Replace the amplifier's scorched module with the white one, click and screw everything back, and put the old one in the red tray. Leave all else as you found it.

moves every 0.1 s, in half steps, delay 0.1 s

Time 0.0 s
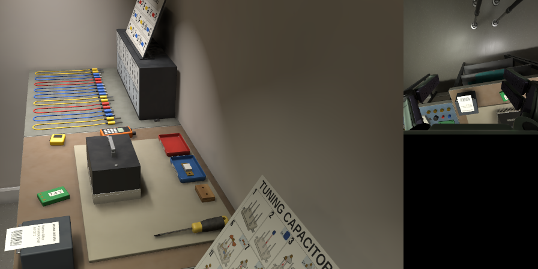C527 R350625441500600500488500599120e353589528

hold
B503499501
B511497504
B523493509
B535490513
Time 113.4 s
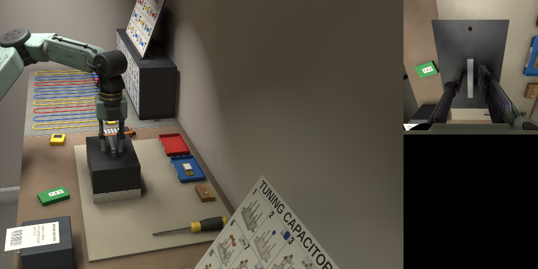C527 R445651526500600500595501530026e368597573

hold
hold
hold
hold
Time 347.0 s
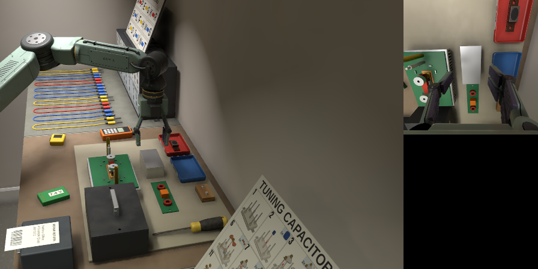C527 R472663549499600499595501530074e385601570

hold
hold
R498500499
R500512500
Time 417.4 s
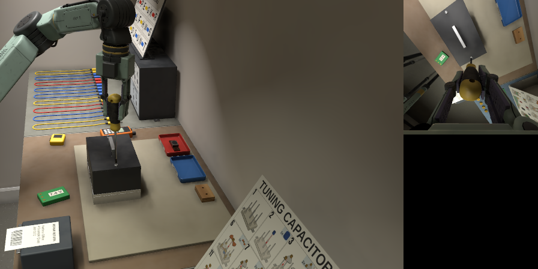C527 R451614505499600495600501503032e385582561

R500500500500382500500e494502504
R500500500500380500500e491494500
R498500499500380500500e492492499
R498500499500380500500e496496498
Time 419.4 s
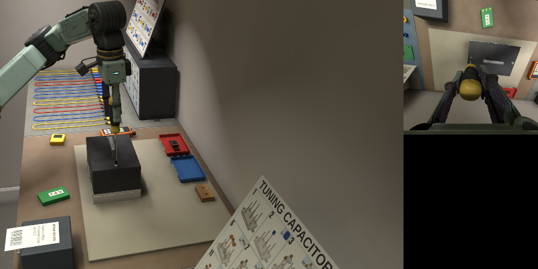C527 R451615505505600500481501598032e391592564

R500504500499620502500e497502503
R500504500499620502500e499502502
R500504500499620502500e504506502
R500504500499624502500e509506500
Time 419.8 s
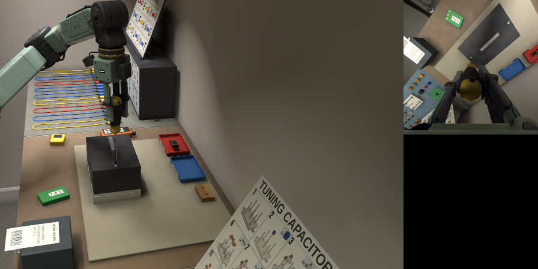C527 R451615505503600496554501584032e391592564

R500504500499620502500e505502498
R498504499500622500500e504496495
R498504499500618500500e502492494
R500504500499618502500e509498495
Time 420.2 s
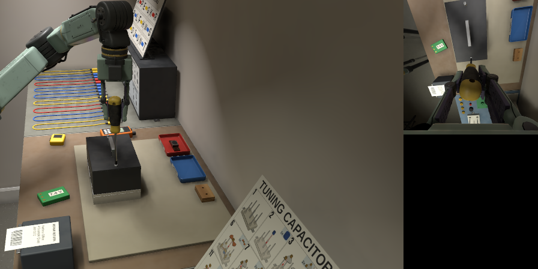C527 R451615505499600495600501497032e392592564

R500504500499620502500e511500494
R500504500499622502500e508492492
R500504500499622502500e501486492
R500504500499622502500e505492493
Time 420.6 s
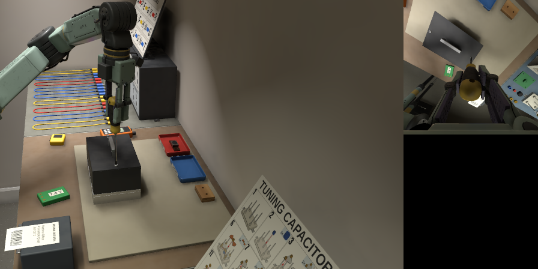C527 R452615505495600498561501421032e394590562

R500504500500622500500e504496495
R498502499500624500500e503498497
R500502500500614500500e515516500
R500502500499570502500
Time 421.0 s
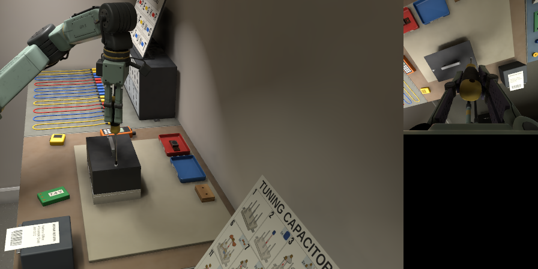C527 R451615505496600503476502403032e396591561

R500502500499526502500
R500502500
hold
hold
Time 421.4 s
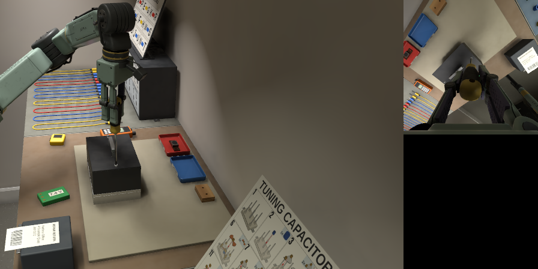C527 R451615505496600504457502410032e397593561

R500496500
R500490500500492500500e491482496
R500488500500450500500e476462494
R498494499500406500500e462450492
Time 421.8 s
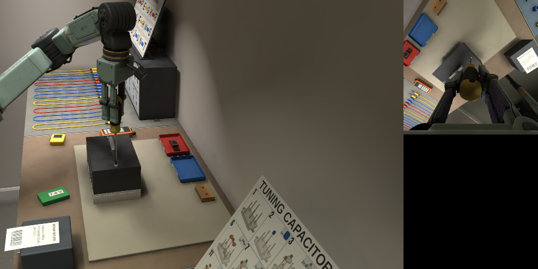C527 R452614505496600503463501407032e395589561

R500498500500384500500e456448492
R502500501500382500500e466464494
R500498500500382500500e482488501
R500500500500380500500e491504507
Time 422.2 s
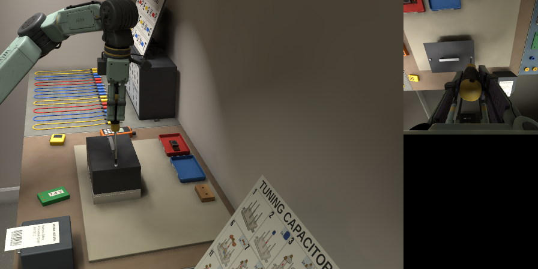C527 R452614505494600499545501411032e388581559

R499500502501382498500e489502506
R500500500500382500500e489502506
R498498499500382500500e493504506
R500500500500382500500e495506507
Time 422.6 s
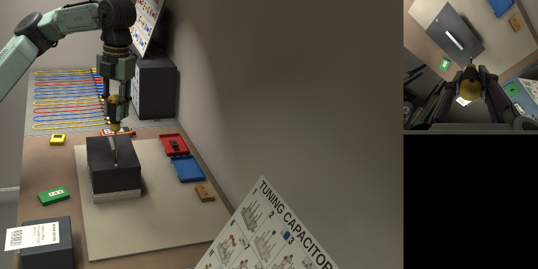C527 R451614505498600495598501480032e386582561

R500500500500384500500e493504506
R500500500500380500500e488494502
R500500500500380500500e489492500
R500500500500384500500e494496499
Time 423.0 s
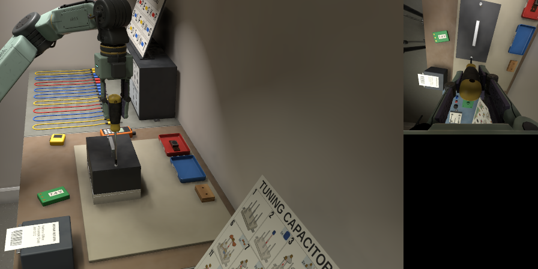C527 R451614505502600495577501564032e383581562

R500498500499382502500e500500500
R500498500499382502500e503500499
R500500500500380500500e503498497
R500500500502382501500e504496495
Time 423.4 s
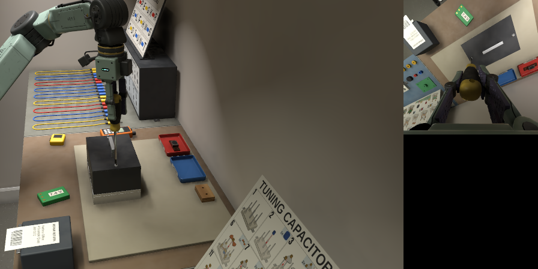C527 R451614505504600498499502600032e383581561

R498500499500380500500e505494493
R500500500500384500500e507496494
R500500500500384500500e511498494
R500500500500390500500e517506496
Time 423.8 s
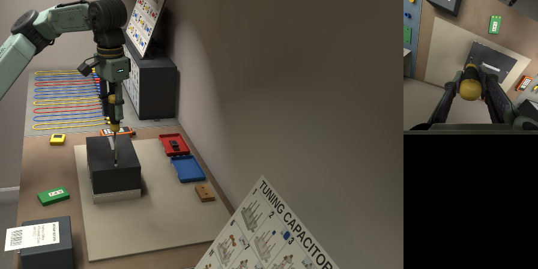C527 R451614505504600503421501561032e385580560

R500506500500432500500e513510501
R500514500500482500500
R500512500500544500500
R500504500500594500500e519542517
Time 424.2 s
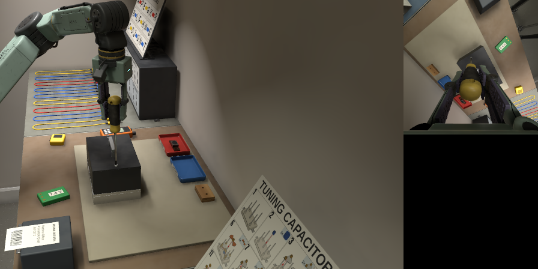C527 R451615505502600504403501526032e387582560

R500504500499616502500
R500504500499620502500e514536513
R500504500499622502500e500518509
R500504500497622501500e500518509
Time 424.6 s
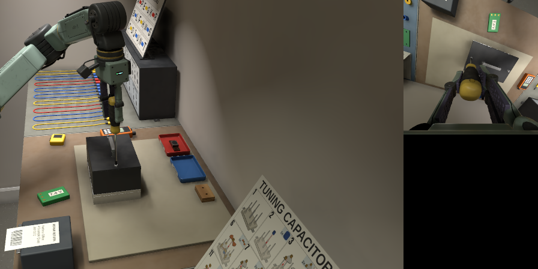C527 R451615505505600501459501591032e391591564

R500504500499620502500e501514507
R500504500499620502500e497504503
R498504499500622500500e499506502
R498504499500620500500e504506502
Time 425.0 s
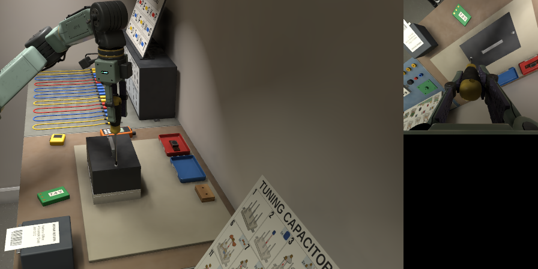C527 R451615505504600497536501593032e391592564

R500504500499620502500e507504499
R500504500499622502500e506500496
R500504500499622502500e504494495
R500504500499622502500e505490493
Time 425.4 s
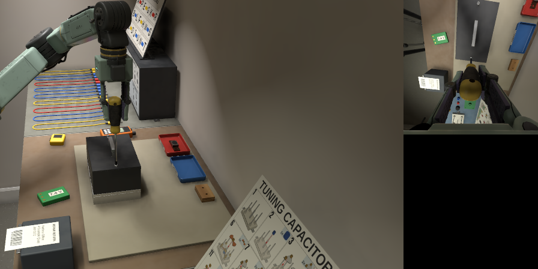C527 R451615505500600495598501519032e392592564

R500504500499620502500e505490493
R500504500499620502500e509498493
R500504500499620502500e509498493
R498504499500622500500e505492493
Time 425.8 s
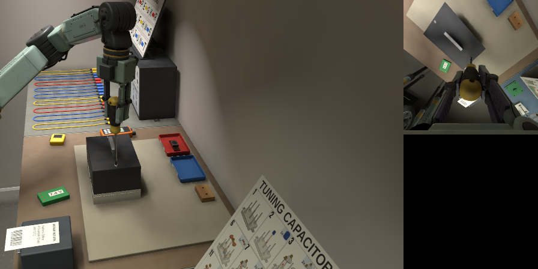C527 R452615505496600497577501437032e394591562

R498504499500622500500e504494495
R500502500499620502500e504496495
R500502500499620502500e506498496
R500502500499614502500e515516500
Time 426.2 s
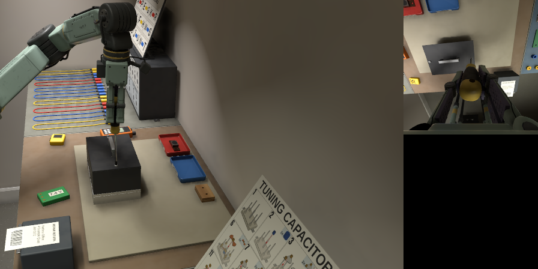C527 R452615505495600502498501400032e395590561

R500502500500572500500
hold
hold
hold
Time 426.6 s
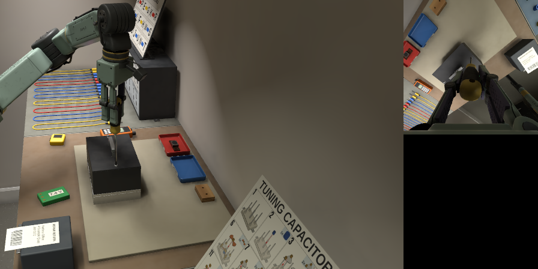C527 R451615505496600504457502410032e397593561

R500496500
R500488500500492500500e493482495
R500490500500450500500e476464494
R500496500500406500500e464452493
R500498500500386500500e456448492
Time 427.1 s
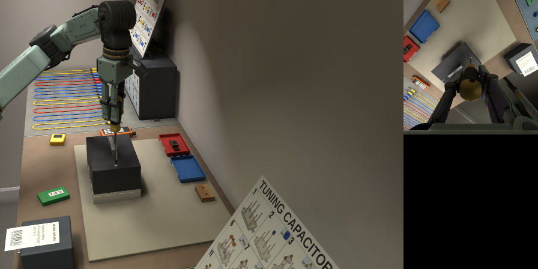C527 R452614505495600503472501404032e395589561

R500498500500382500500e466462494
R500498500500380500500e482488501
R500500500500380500500e491504507
R499500502500382500500e488502508
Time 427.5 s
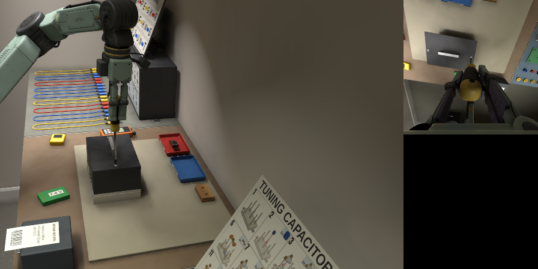C527 R452614505495600498564502424032e388582560

R500500500500382500500e489502506
R500498500500382500500e491504505
R500500500502384501500e493506506
R500500500502382501500e488496503
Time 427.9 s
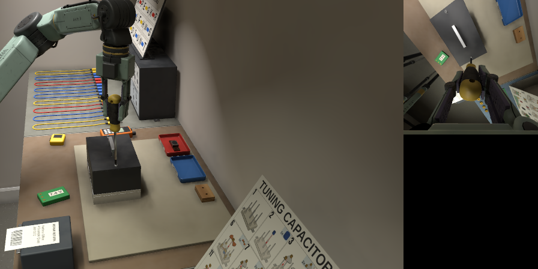C527 R452614505498600495600502502032e385582561

R500500500500380500500e486492503
R498498499500382500500e490498502
R500500500500384500500e497502501
R500500500500382500500e500502500
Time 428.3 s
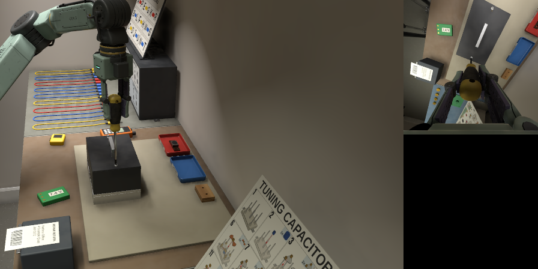C527 R451614505503600496561502579032e383582562

R500498500500380500500e503500499
R500498500500380500500e503498497
R500500500500382500500e504494495
R500500500500382500500e507494494
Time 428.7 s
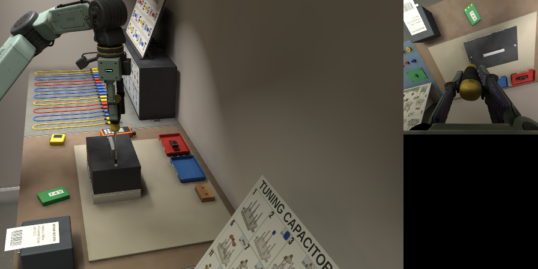C527 R451614505505600500476501597032e384581561

R500500500500382500500e509496493
R500500500500382500500e511498494
R500502500500390500500e517506496
R500508500500432500500e514512502
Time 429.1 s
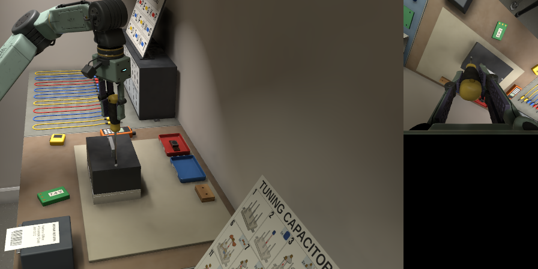C527 R451614505503600503415501552032e385580560

R500514500500484500500e508516506
R500510500500546500500e513526510
R498504499500594500500e518538514
R500504500499616502500
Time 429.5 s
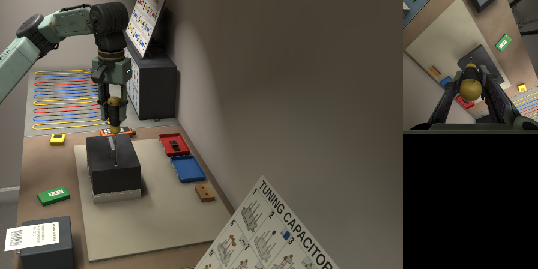C527 R451615505503600504412501547032e389586562

R500504500499620502500e516538513
R500504500499620502500e502520510
R500504500497618501500e500518509
R500504500499622502500e499514506
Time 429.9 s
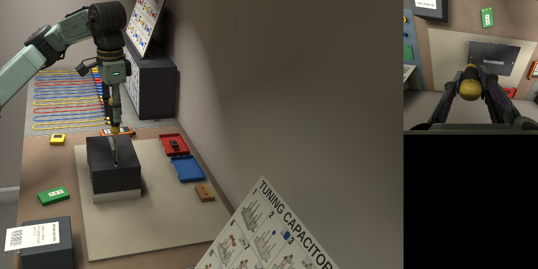C527 R451616505505600500480501598032e391592564

R500504500499620502500e497504503
R500504500499622502500e499504502
R500504500499622502500e502504501
R500504500499620502500e503500499
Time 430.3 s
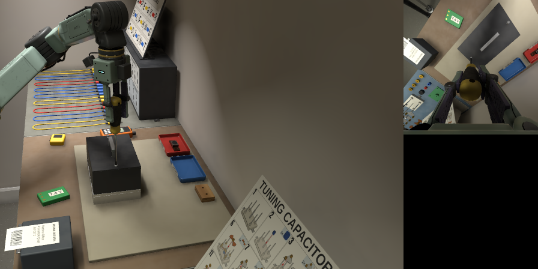C527 R451616505503600496564501577032e391593564

R500504500499620502500e503498497
R498504499499622502500e506498496
R498504499500620500500e504494495
R500504500499618502500e504492495
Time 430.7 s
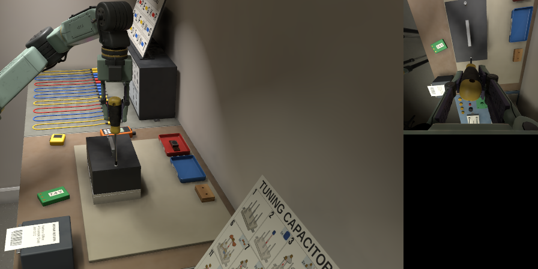C527 R452616505499600495600501508032e392592564

R500502500499620502500e511498494
R500502500499620502500e509498493
R500502500499622502500e503490493
R498502499500622500500e505492493
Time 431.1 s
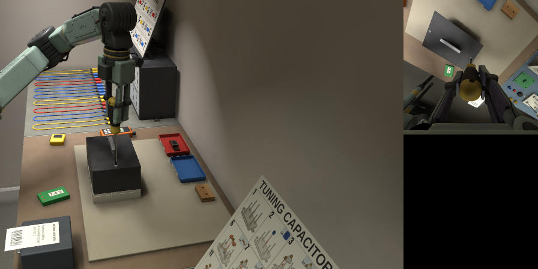C527 R452616505495600498562502421032e394591562

R498502499500614500500e508500497
R500502500499568502500
R502502501499524502500
R500502500
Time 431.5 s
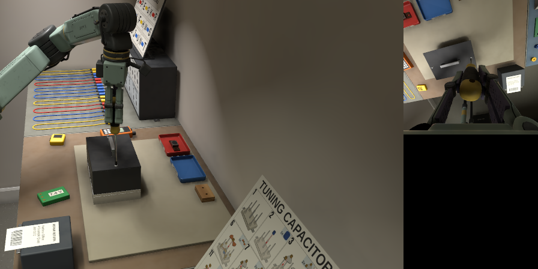C527 R451616505495600501502501400032e395591562

hold
R500502500500500500500
R500502500500492500500
R500500500500486500500
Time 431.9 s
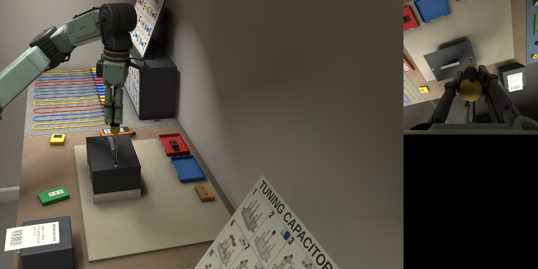C527 R451616505495600501501501400032e395591562

R500492500e493486497
R500484500
R500480500500498500500
R500480500500490500500
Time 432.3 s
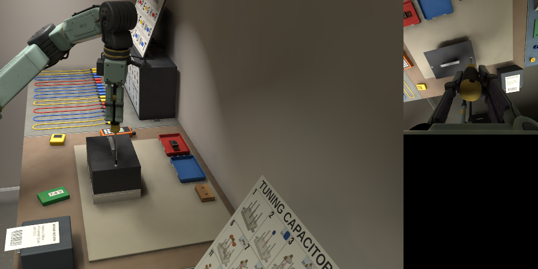C527 R451614505495600501507501400032e395589561

R500482500500452500500e482470492
R501488503500414500500e465454491
R506492511500394500500
R512496518500392500500e474482500
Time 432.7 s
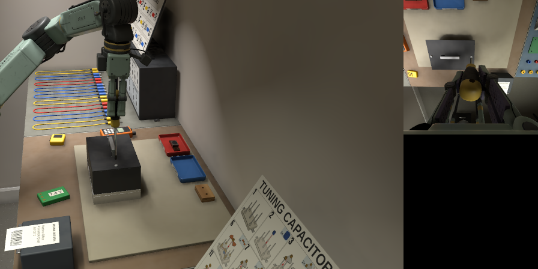C527 R452611505495600499540502408032e391583559

R515498526500390500500e485500504
R516500529500390500500e488504508
R517500527501392498500e490504509
R517500527503392499500e491504507
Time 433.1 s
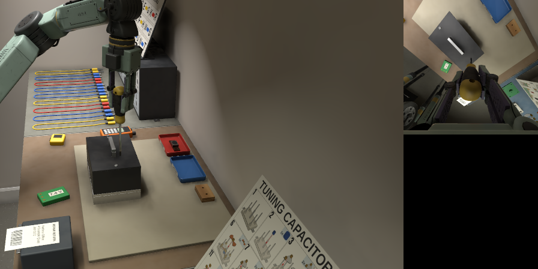C527 R455610511497600495597502478032e386581560

R516500529500392500500e491504505
R512500532500392500500e489504506
R505500539500392500500e482506512
R493498547500392500500e468500512
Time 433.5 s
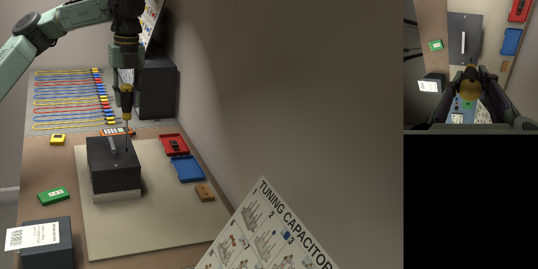C527 R458610518501600495583502556032e383582562

R486498553500390500500e460498513
R483500554502392501500e457494510
R482500556502388501500e459496509
R483500554500390500500e463496506
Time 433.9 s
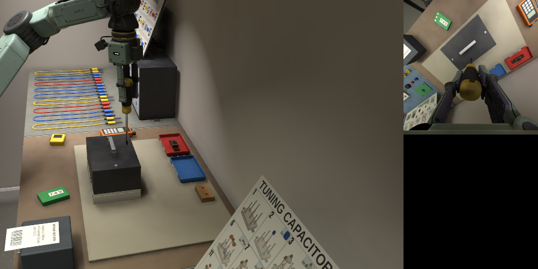C527 R455610529504600498515501599032e374582564

R481500553500392500500e470504509
R480498550502392501500e468496504
R477500538502392501500e471496503
R474500526500392500500e476504505
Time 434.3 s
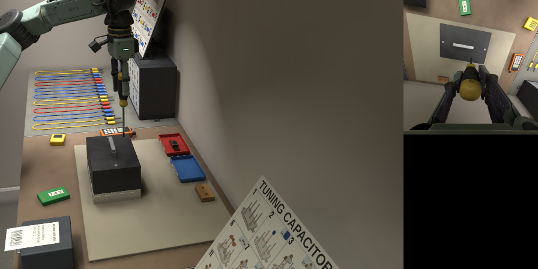C527 R451610540504600502438501578032e367581565

R470502520500390500500e477506508
R469502517500392500500e480506506
R467502516502390501500e481510509
R467502516500390500500e480508506
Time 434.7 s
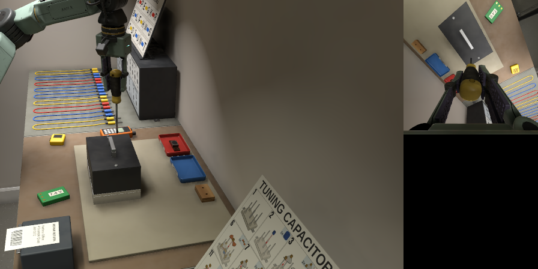C527 R444611545502600505400501508032e362583567

R468502519500390500500e478508506
R471502516500398500500e482510505
R483500510500436500500e491510505
hold
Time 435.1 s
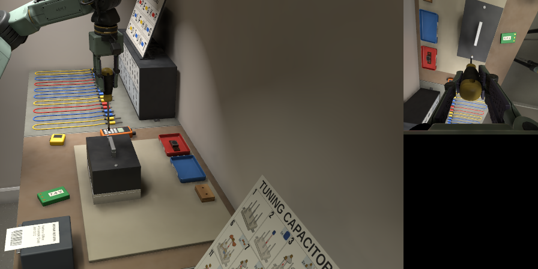C527 R437611548498600505423501437032e358585568

hold
R501500498
hold
hold
